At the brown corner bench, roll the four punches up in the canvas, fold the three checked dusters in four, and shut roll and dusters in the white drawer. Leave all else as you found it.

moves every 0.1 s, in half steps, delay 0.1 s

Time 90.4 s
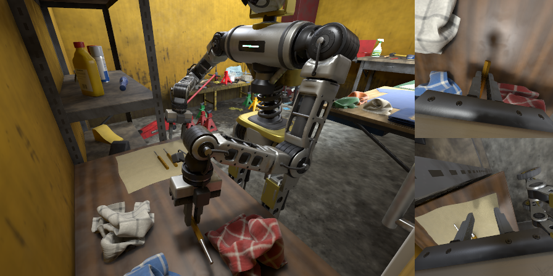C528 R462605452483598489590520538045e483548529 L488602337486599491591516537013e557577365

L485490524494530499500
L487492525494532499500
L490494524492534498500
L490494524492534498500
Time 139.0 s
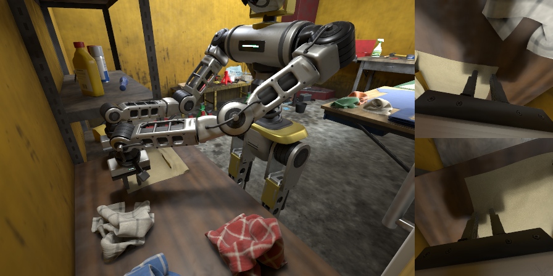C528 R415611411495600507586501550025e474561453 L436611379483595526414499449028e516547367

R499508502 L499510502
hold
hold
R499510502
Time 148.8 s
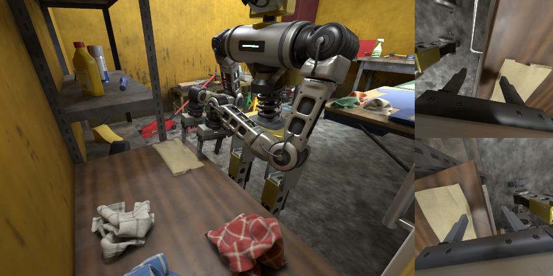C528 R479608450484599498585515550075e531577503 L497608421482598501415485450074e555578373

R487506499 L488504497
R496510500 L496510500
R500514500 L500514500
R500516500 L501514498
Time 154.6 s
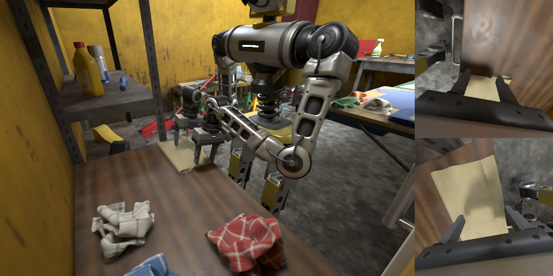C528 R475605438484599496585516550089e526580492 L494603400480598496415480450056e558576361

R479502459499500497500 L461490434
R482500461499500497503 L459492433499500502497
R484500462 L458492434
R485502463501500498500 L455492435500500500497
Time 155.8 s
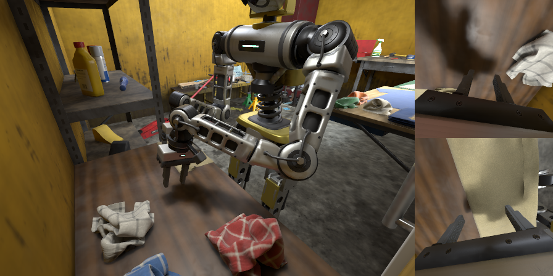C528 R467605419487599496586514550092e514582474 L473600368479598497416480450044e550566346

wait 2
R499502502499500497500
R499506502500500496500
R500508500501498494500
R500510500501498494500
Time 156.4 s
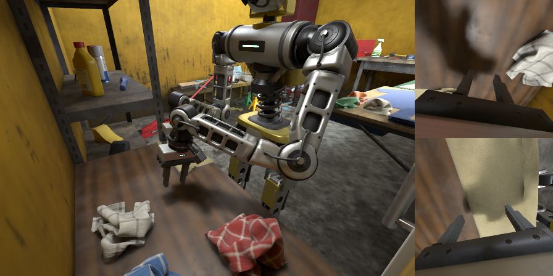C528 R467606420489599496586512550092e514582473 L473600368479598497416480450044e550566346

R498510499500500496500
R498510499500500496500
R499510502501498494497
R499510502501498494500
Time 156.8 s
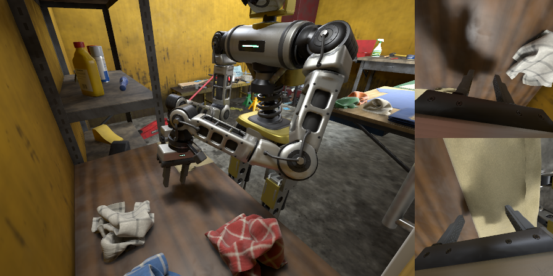C528 R467608419493600497586508551090e513581473 L473600368479598497416480450044e550566346

R497510501501500494500
R498508499500500496500
R500506500500498496500
hold
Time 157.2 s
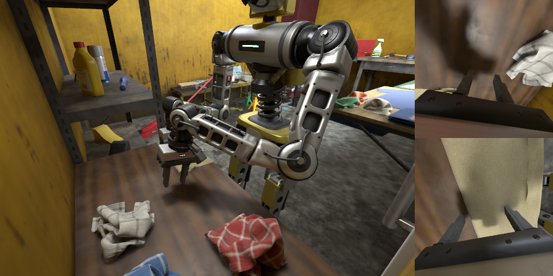C528 R467610420497600498586504551089e512581472 L473600368479598497416480450044e550566346

hold
hold
R500500500502500501494
hold
hold
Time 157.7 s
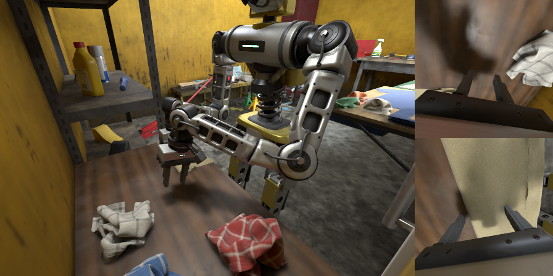C528 R467610420498600499585503552083e512581472 L473600368479598497416480450044e550566346

hold
R500500500498500499495
hold
R500500500500500500495
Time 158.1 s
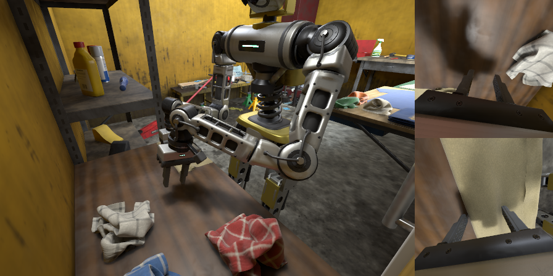C528 R467610420498600498585503552078e512581472 L473600368479598497416480450044e550566346

hold
hold
hold
R500500500500500500494
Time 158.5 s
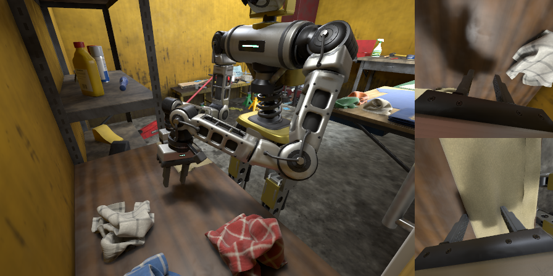C528 R467610420498600498585503552073e512581472 L473600368479598497416480450044e550566346

hold
hold
hold
R500500500500500500495
hold
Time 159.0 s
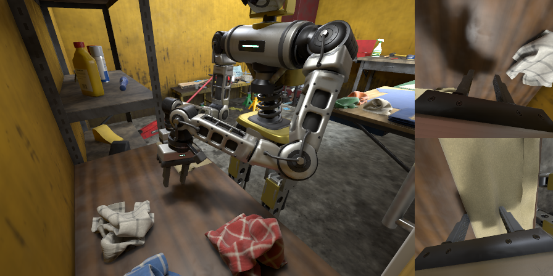C528 R467610420498600498585503552062e512581472 L473600368479598497416480450044e550566346

hold
hold
R500500500500500500495
hold
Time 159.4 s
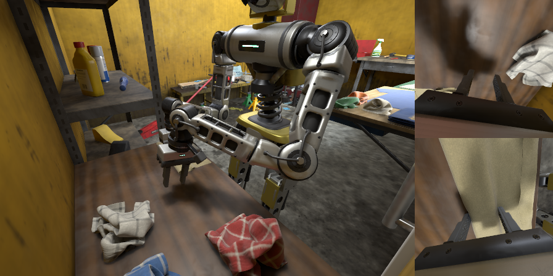C528 R467610420498600498585503552058e512581472 L473600368479598497416480450044e550566346

hold
hold
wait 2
R500500500500500500493
hold
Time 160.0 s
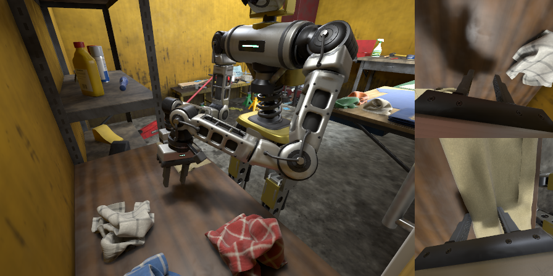C528 R467610420498600498585503552055e512581472 L473600368479598497416480450044e550566346

R500502500
R500502500500500500496
hold
hold
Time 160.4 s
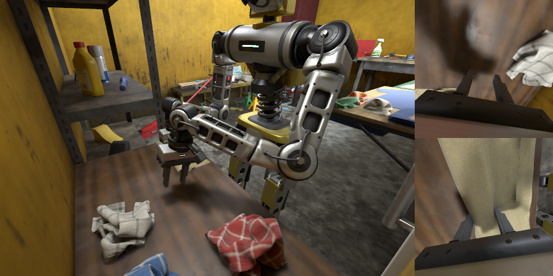C528 R467611420498600498585503552047e512581472 L473600368479598497416480450044e550566346

hold
hold
hold
hold
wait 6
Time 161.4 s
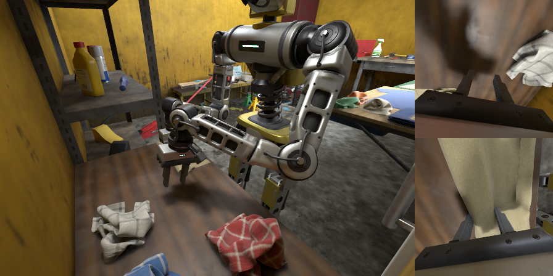C528 R467611420498600498585503552047e512581472 L473600368479598497416480450044e550566346

hold
hold
hold
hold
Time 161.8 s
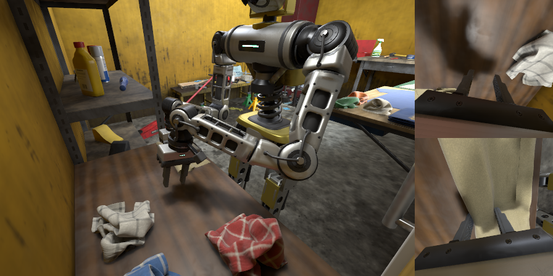C528 R467611420498600498585503552047e512581472 L473600368479598497416480450044e550566346

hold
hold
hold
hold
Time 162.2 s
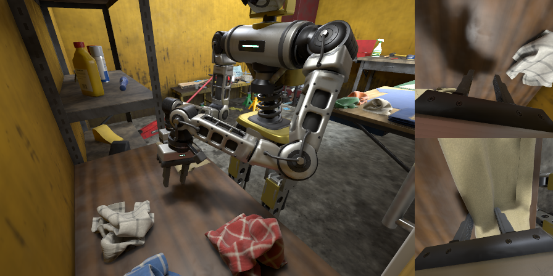C528 R467611420498600498585503552047e512581472 L473600368479598497416480450044e550566346

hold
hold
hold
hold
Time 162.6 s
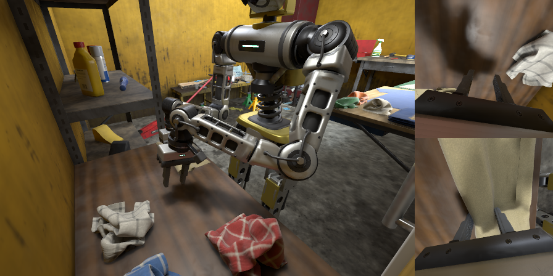C528 R467611420498600498585503552047e512581472 L473600368479598497416480450044e550566346

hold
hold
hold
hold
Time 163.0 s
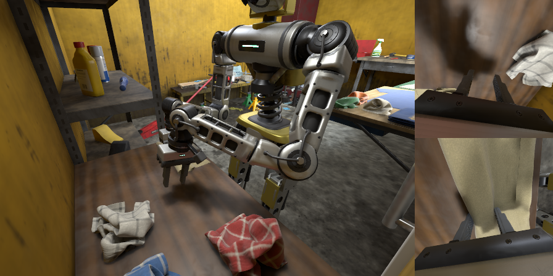C528 R467611420498600498585503552047e512581472 L473600368479598497416480450044e550566346

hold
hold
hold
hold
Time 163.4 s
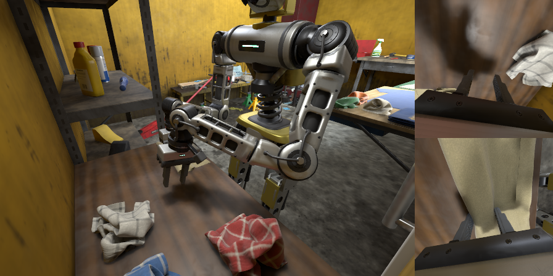C528 R467611420498600498585503552047e512581472 L473600368479598497416480450044e550566346

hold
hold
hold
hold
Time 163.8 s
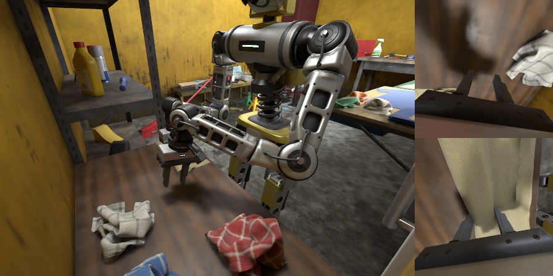C528 R467611420498600498585503552047e512581472 L473600368479598497416480450044e550566346

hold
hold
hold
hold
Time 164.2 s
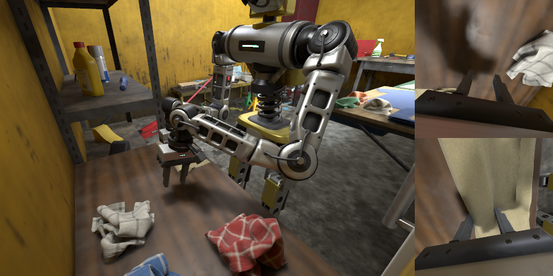C528 R467611420498600498585503552047e512581472 L473600368479598497416480450044e550566346

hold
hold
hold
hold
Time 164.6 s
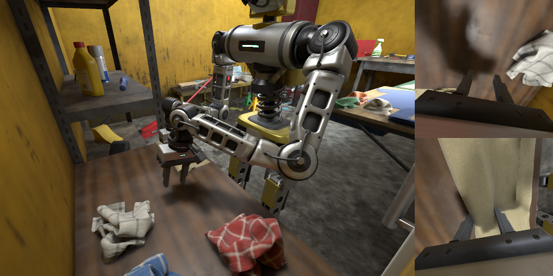C528 R467611420498600498585503552047e512581472 L473600368479598497416480450044e550566346

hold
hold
R500500500500500500493
hold
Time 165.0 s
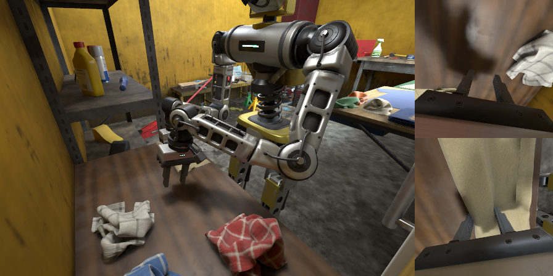C528 R467611420498600498585503552044e512581472 L473600368479598497416480450044e550566346

R500500500500500500494
hold
R500500500500500500493
R500500500500500500504
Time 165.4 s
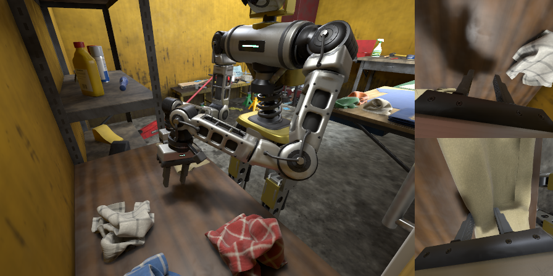C528 R467611420498600498585503552037e512581472 L473600368479598497416480450044e550566346

R498500499499500502493
R500500500499500502493
R500500500500500500497
hold
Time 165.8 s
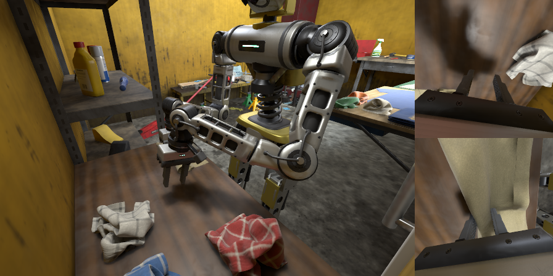C528 R467610420497600498585503552031e512581472 L473600368479598497416480450044e550566346

hold
hold
R500500500500500500493
hold
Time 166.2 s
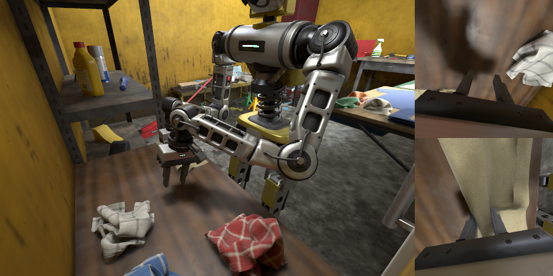C528 R467610420498600498585503552030e512581472 L473600368479598497416480450044e550566346

hold
hold
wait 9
Re493500507
Re467498527
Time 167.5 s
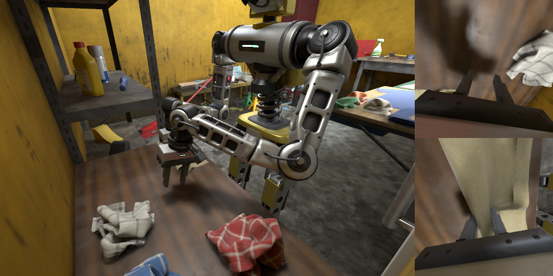C528 R467610420498600498585503552030e511581473 L473600368479598497416480450044e550566346

Re445494544
Re437488546
Re436484543
Re435478540
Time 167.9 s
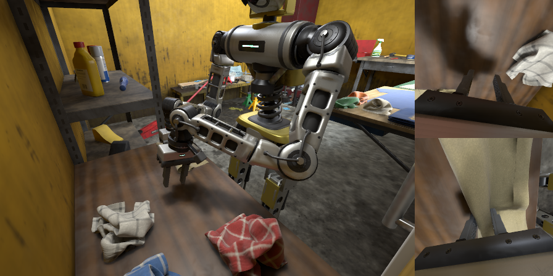C528 R467610420497600498585503552030e502580480 L473600368479598497416480450044e550566346

Re435474537
Re435470533
Re436466528
Re438460525
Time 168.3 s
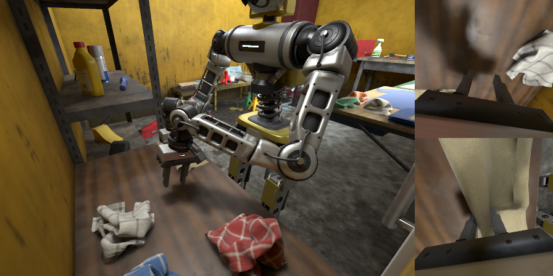C528 R467610420497600498585503552030e484572489 L473600368479598497416480450044e549566346

Re441458520
Re441456515
Re443452512
Re446450507
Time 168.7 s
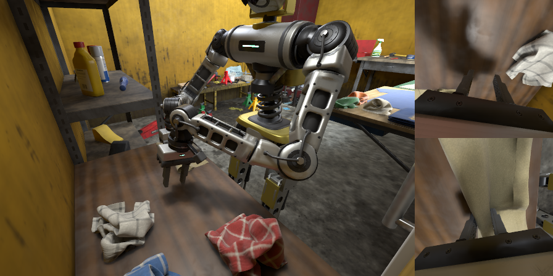C528 R467610420497600498585503552030e474565492 L473600368479598497416480450044e550566346

Re449450504
R500498500499502502500e461460502
R498492499498502503500e480476502
R498484496497500505500e491488504
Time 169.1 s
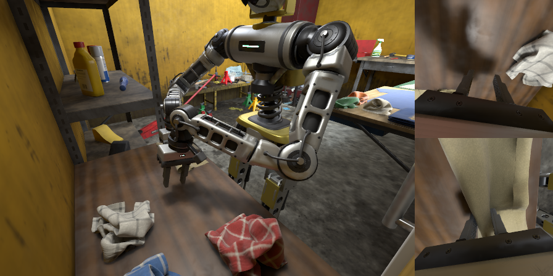C528 R467610420497600498586504551030e463555493 L473600368479598497416480450044e550566346

R498478496495500509500
R495474497495500509493
R493474496495500509493
R488470493494500510493
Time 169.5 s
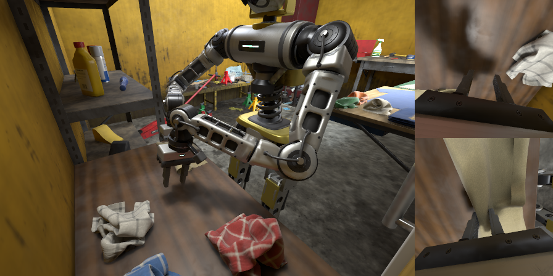C528 R466605419491599494585511551017e462553494 L473600368479598497416480450044e550566346

R484468488495500509494
R474466484495500509495
R470464479495500509500
R479476485497500505497
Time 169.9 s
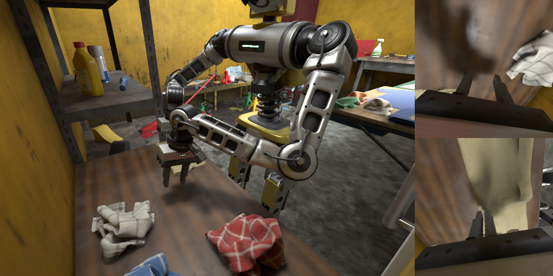C528 R461598416484598490584519550006e460550492 L473600368479598497416480450044e549566346

R490492494
hold
R500500500
hold
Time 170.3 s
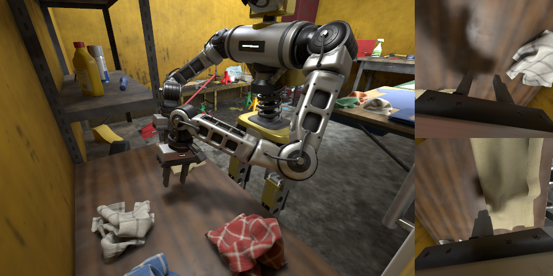C528 R459596415483598489584520550000e459550492 L473600368479598497416480450044e550566346

R500500500
hold
hold
hold
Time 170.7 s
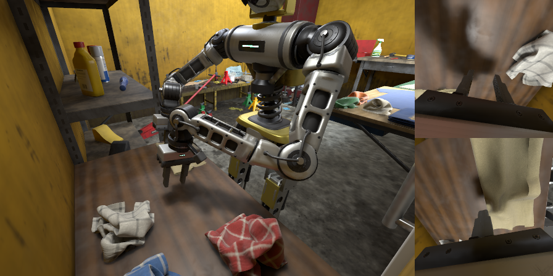C528 R459596415483598489584520550000e459550492 L473600368479598497416480450044e550566346

hold
hold
hold
Re515522498
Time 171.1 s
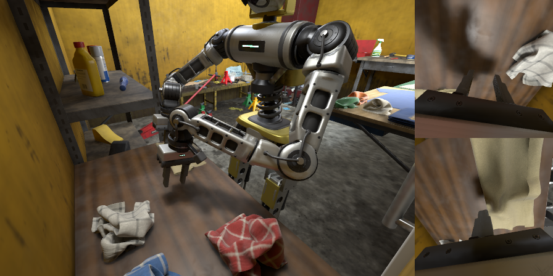C528 R459596415483598489584520550000e459550492 L473600368479598497416480450044e550566346

Re533542497
Re541550495
Re544550490
Re548548487
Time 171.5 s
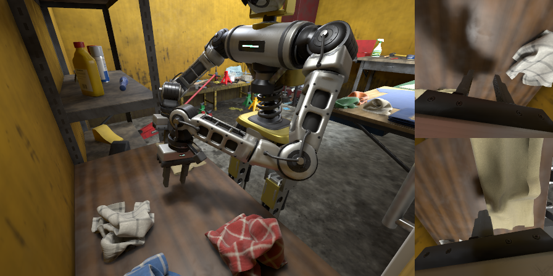C528 R459596415483598489584520550000e465557491 L473600368479598497416480450044e549566346

Re549544485
Re543538484
hold
hold
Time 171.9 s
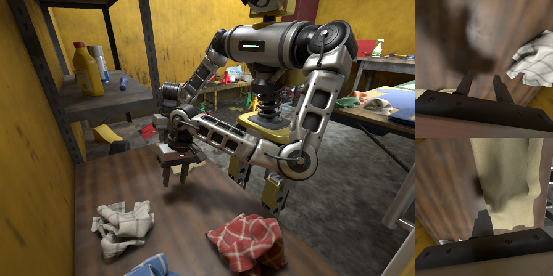C528 R459596415483598489584520550000e475567488 L473600368479598497416480450044e550566346

hold
R502500504497508501507
R507500507494516501513
R513502513491524499500
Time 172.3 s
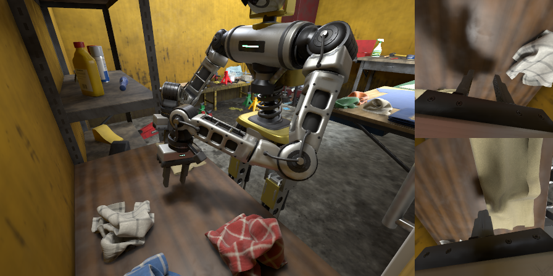C528 R460596415482598489586521546013e477568489 L473600368479598497416480450044e549566346

R516504517488530500509
R515504518488534500500
R516504517488534500509
R516506517488534500500
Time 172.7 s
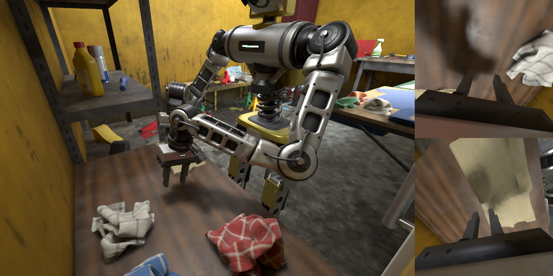C528 R463596418480597485593524527022e481570493 L473600368479598497416480450044e549566346

R516506517488534500509
R514506516487534499500e542514519
R514506516487534499509
R514506516488534500500
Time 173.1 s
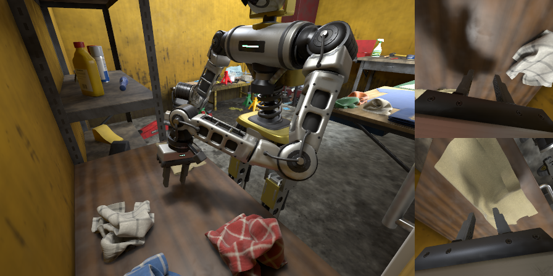C528 R466598422476595482597524499040e489573498 L473600368479598497416480450044e549566346

R512506515487534502509
R512506515488534500500
R513508513488534500506
R513508513489534498500
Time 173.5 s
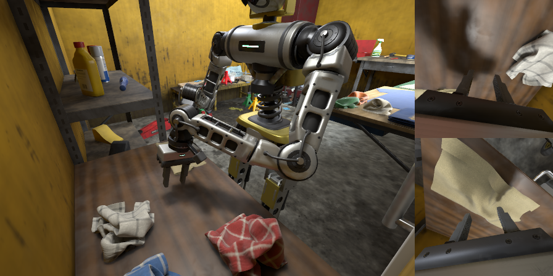C528 R469599425471594480593523472058e498575502 L473600368479598497416480450044e549566346

R514508516491534495506
R516508517491532492500
R517510515492532490505
R516512517492534490500
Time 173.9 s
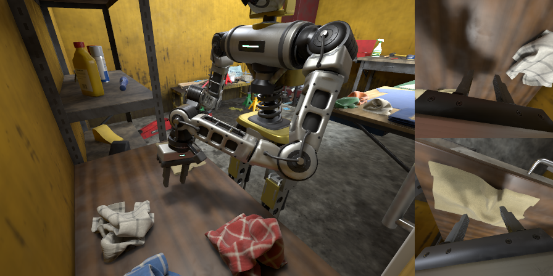C528 R472601429469593481583517447070e507576504 L473600368479598497416480450044e549566346

R515512514491534492506
R513512513491534492500
R510514511492532490503
R507516507492528490500
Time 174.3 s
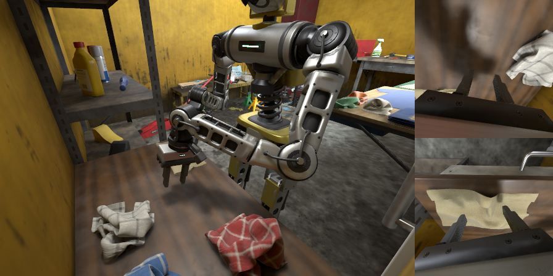C528 R475604432471594482565506424084e518577504 L473600368479598497416480450044e549566346

R505518503494524491500
R503520502500516493500
R503520502502508492500
R502518501501504494500
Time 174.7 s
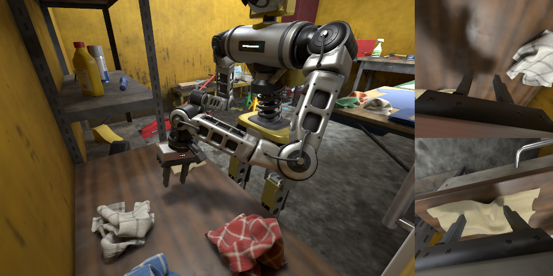C528 R476607433474595483553500415084e522578503 L473600368479598497416480450044e549566346

R500514500502502497500
R500508500
hold
hold
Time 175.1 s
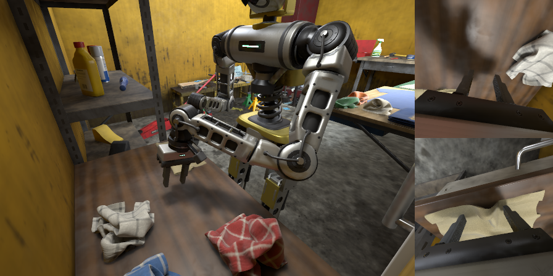C528 R476610433476596485552500414084e522578502 L473600368479598497416480450044e549566346

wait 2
R500502500
hold
R500502500
R500502500
hold
R502504501500500500504
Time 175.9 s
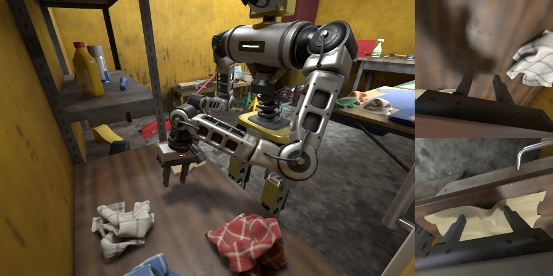C528 R477611433476596485552500414084e522578502 L473600368479598497416480450044e549566346

R505504503
R509504505498500499503
R510506506
R512506507501500498503
